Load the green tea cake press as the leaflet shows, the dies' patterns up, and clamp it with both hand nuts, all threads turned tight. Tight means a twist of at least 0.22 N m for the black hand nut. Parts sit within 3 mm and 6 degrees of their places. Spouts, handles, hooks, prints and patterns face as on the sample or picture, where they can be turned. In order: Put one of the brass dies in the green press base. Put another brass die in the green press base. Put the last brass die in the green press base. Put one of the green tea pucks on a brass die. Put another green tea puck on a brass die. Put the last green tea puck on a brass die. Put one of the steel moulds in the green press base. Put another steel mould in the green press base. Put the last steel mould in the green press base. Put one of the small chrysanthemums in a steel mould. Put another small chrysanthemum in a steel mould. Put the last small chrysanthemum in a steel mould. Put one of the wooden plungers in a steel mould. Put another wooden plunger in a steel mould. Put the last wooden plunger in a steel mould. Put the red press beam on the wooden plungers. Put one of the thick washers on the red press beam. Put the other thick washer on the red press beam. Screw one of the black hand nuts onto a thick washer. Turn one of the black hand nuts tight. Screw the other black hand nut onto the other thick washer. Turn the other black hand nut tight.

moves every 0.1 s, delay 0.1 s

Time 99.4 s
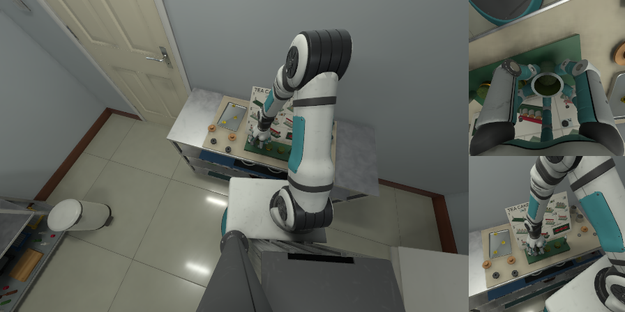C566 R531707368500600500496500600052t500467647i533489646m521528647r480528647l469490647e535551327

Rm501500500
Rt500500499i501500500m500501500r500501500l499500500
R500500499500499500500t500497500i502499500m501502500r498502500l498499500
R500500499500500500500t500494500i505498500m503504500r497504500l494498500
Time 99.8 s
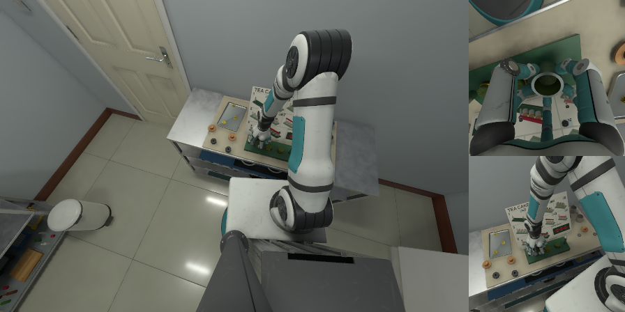C566 R531707368500600500497500600055t500466646i534489646m522529647r480529647l467490647e535551327

R501497499m502504500
R501484499i502499500m501502500r498502500l497499500
R503471499l499499500
R514462499500502500500t500499500i501500500r499501500l499499500
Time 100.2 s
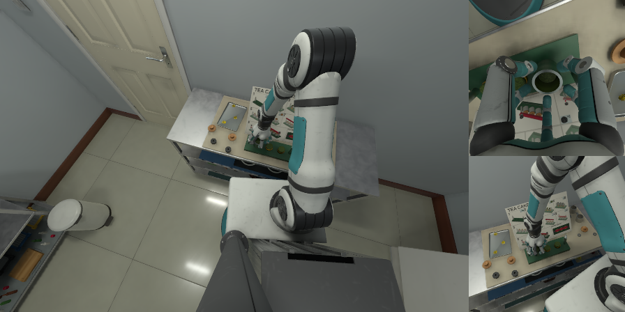C566 R531703368500600500497500600064t500460647i538487646m524533647r477532647l462488647e536549325

R527460499500503500500t500499500m500501500
R539466499500503500500
R547475499500503500500
R552481499500503500500
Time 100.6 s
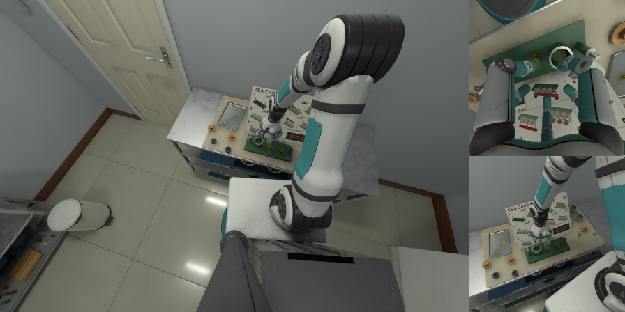C566 R543688368500600500501500600066t500459647i539487646m524533647r476533647l462487647e542539315

R554485499500503500500
R555488499500504499500
R555489499499504499500
R555490499500503499500
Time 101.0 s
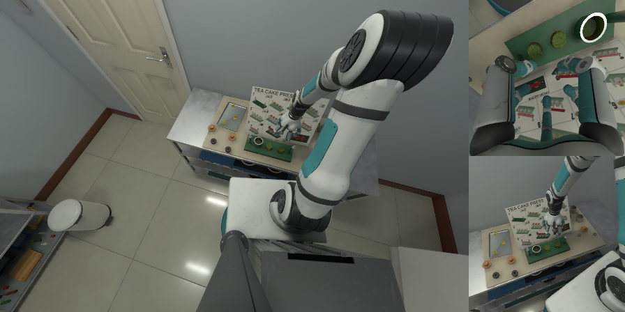C566 R569681368499600500507500600066t500459647i539487646m524533647r476533647l462487647e554537309

R555492499500503500500
R555493500500503500500
R555494502500503499500
R554494503500503499500
